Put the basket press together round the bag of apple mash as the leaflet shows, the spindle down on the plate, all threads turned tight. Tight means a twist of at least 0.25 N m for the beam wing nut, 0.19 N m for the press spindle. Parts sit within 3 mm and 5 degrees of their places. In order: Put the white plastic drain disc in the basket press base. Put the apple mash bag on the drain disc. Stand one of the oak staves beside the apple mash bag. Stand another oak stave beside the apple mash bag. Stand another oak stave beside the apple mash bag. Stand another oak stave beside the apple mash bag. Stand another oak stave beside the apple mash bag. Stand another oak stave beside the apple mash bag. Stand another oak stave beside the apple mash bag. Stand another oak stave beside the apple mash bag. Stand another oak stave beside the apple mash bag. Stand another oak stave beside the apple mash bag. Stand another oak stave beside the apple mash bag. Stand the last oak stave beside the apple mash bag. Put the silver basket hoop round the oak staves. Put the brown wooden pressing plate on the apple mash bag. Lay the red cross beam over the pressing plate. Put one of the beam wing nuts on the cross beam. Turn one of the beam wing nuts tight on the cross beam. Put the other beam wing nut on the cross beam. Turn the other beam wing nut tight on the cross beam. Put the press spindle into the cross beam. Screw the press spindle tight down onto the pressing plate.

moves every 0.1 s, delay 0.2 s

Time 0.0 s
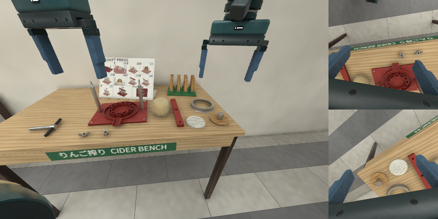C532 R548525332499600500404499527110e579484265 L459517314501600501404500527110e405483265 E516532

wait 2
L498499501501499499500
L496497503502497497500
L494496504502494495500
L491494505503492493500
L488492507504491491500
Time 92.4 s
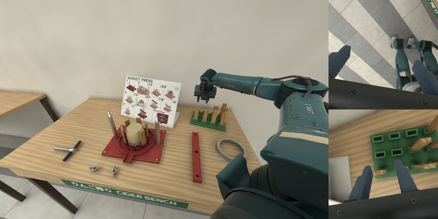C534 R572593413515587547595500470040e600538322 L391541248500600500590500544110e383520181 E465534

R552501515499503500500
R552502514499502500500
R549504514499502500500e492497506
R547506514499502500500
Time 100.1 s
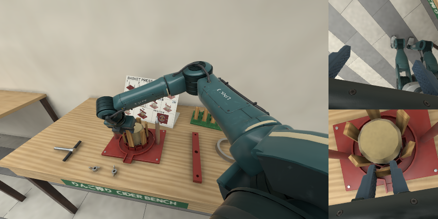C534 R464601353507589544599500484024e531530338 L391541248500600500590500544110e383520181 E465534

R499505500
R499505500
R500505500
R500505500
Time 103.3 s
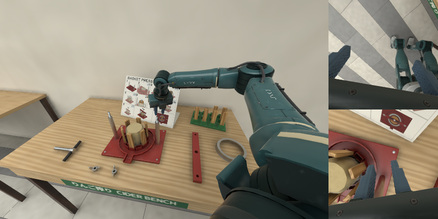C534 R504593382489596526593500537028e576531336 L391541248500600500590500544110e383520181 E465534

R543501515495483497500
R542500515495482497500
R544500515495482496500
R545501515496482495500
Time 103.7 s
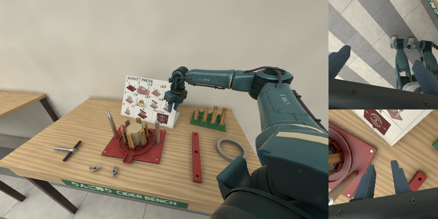C534 R522594389488598516580501559028e585534332 L391541248500600500590500544110e383520181 E465534

R546501515496482495500e507500496
R547501515496483495500e505498496
R549500516497483495500
R550501517497483495500
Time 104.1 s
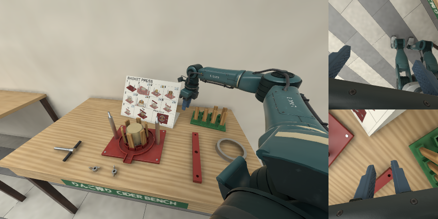C534 R542594396491599506562500578028e589534330 L391541248500600500590500544110e383520181 E465534

R551502517497484495500
R549504517498486496500
R546507516499488496500
R536511513500492497500
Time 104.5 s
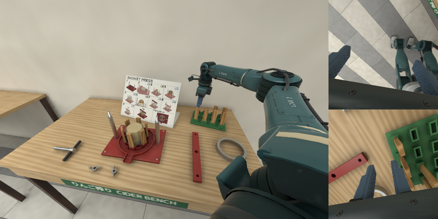C534 R566595404497600500541501591028e588535331 L391541248500600500590500544110e383520181 E465534

R520515507500496498500
R508513503500498499500
hold
R500502500
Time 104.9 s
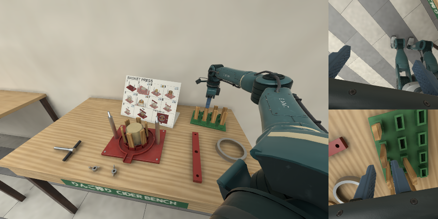C534 R574600406500600500535500594028e585537332 L391541248500600500590500544110e383520181 E465534

hold
R500500500
R499503500
R497508500
R497512500
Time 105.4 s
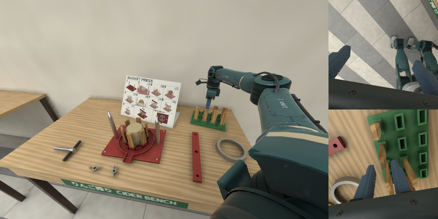C534 R574600406500600500535500594028e585538332 L391541248500600500590500544110e383520181 E465534

R499513500
R500510500
hold
hold
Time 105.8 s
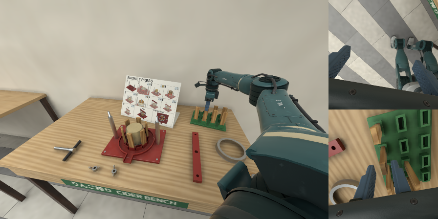C534 R574605406500600500535500594028e585539333 L391541248500600500590500544110e383520181 E465534

R500500500500500500472
hold
hold
hold
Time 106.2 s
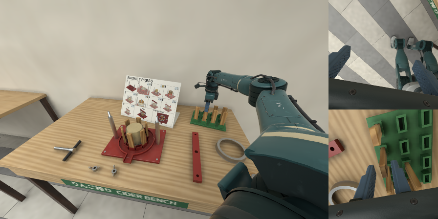C534 R574606406500600500535500594018e585540333 L391541248500600500590500544110e383520181 E465534

hold
hold
R500498500
R500487500
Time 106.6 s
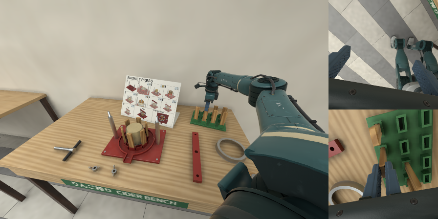C534 R574606406500600500535500594009e585540333 L391541248500600500590500544110e383520181 E465534

R499475499
R491466494500498499500
R481463487500497499500
R470466480500496500500e512486492
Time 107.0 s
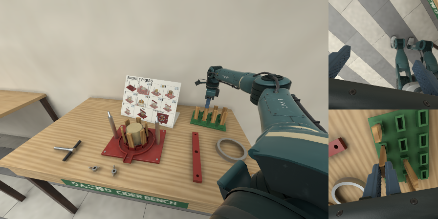C534 R572596405500600500534500594009e586536332 L391541248500600500590500544110e383520181 E465534

R462473474500494500500
R457479471499492500500
R456482471499492500500
R455483471499491500500
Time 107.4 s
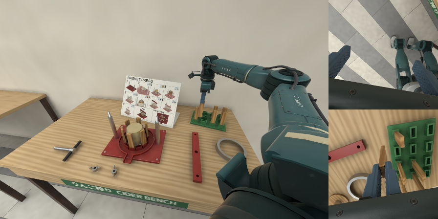C534 R554583393501600500524499597009e591532329 L391541248500600500590500544110e383520181 E465534

R453484471500490501500
R452484474499490501500
R451484478499490500500e480486509
R449484482499490500500
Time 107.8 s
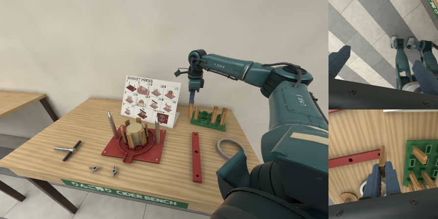C534 R537577383500600501512499599009e589530330 L391541248500600500590500544110e383520181 E465534

R448483485500489500500
R448484490500489500500
R447484494500490500500
R446484498500490501500
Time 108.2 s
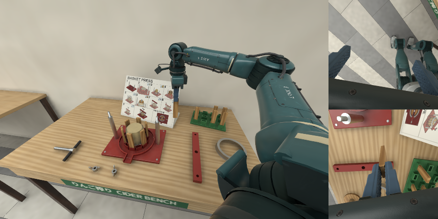C534 R511569377501600500494500600009e575524335 L391541248500600500590500544110e383520181 E465534

R446484501500490501500
R446484505500490500500
R447486507500490500500
R446491508500491500500
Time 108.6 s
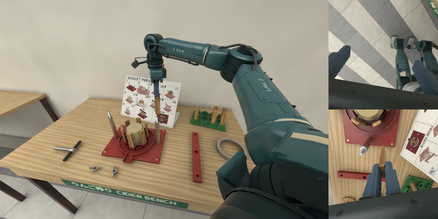C534 R491563377501600500481500598009e553519338 L391541248500600500590500544110e383520181 E465534

R447499509501492501500
R451515508501493501500
R459531507501494500500
R473545506501496500500
